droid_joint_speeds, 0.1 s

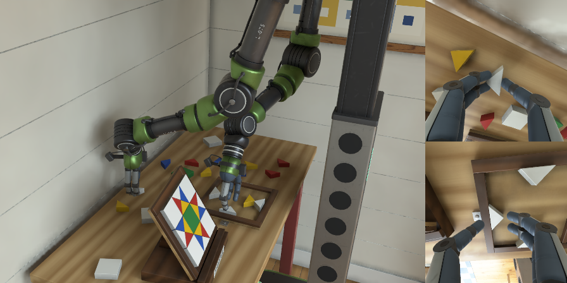R joints -71 0 74 20 -38 149, 197 192 56, 0 0 -100, 0 -100 0, 39, tips 0 -29 145, 12 27 147, -12 27 147. L joints 10 9 60 43 -69 83, 503 226 40, 0 0 -100, 32 -95 0, 15, tips 0 16 145, 12 -16 146, -12 -16 146. Torso joints 841. Base. Camera -176 1320 846, 32 -84 -45, -93 -37 3

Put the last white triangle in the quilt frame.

[0.49, -0.33, 0.58, 0.48, -0.54, -0.88, 0.63, 0.000, 0.000, 0.000, 0.000, 0.000, 0.000, 0.000, 0.000, 0.000, -0.11, -0.42, 0.74, -0.06, -0.26, 0.20, 0.99, 0.000, 0.000, 0.000, 0.000, 0.000, 0.000, 0.000, 0.000, 0.000, 0.000, 0.000, 0.000, 0.00]
